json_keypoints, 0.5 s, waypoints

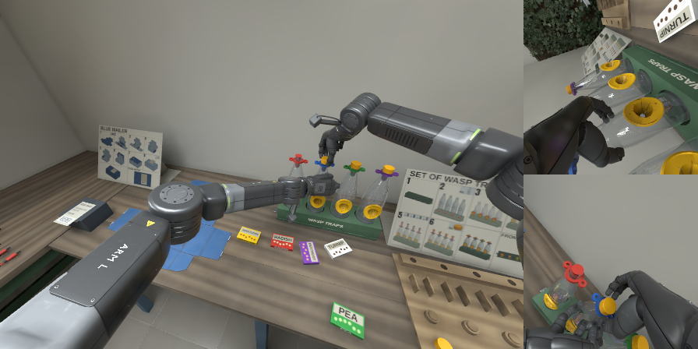R 637 -228 307, -1 -1 -100, 100 0 -1, 38, tips 15 20 124, 24 73 125, 6 73 125, -10 41 61, -22 40 55. L 631 -228 204, 89 -24 -38, 27 96 1, 53, tips 14 -12 124, 23 -81 125, 7 -79 125, -10 -43 56, -22 -42 51. Base. Head 0 36. Camera 83 -3 648, 81 0 -59, 0 -100 0
{"right": {"points": [638.1, -227.0, 427.3, 608.0, -228.1, 307.5, 666.2, -227.8, 307.0], "thumb": [14.6, 20.1, 124.2], "index": [24.0, 73.4, 125.0], "middle": [6.3, 73.3, 125.1], "ring": [-9.8, 40.8, 60.7], "little": [-21.6, 39.8, 54.9]}, "left": {"points": [523.8, -198.9, 249.6, 640.7, -193.1, 204.5, 621.4, -263.2, 204.2], "thumb": [14.5, -12.2, 124.5], "index": [23.3, -80.9, 125.4], "middle": [6.5, -78.9, 125.3], "ring": [-10.1, -43.2, 55.9], "little": [-22.2, -42.0, 51.1]}, "base": [0.0, 0.0, 0.000], "head": [0.002, 0.627]}

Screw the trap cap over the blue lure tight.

{"right": {"points": [638.3, -226.9, 428.6, 614.3, -243.8, 308.5, 663.2, -211.0, 308.6], "thumb": [13.9, 19.4, 124.1], "index": [24.0, 73.9, 125.0], "middle": [6.5, 73.4, 125.1], "ring": [-9.8, 40.4, 65.2], "little": [-21.3, 39.1, 59.8]}, "left": {"points": [524.3, -198.2, 249.6, 639.2, -199.6, 204.5, 623.8, -255.5, 204.3], "thumb": [17.4, -44.2, 117.5], "index": [22.5, -63.4, 122.3], "middle": [6.6, -65.0, 122.1], "ring": [-10.2, -43.4, 55.7], "little": [-21.8, -42.1, 51.2]}, "base": [0.0, 0.1, 0.000], "head": [0.004, 0.629]}
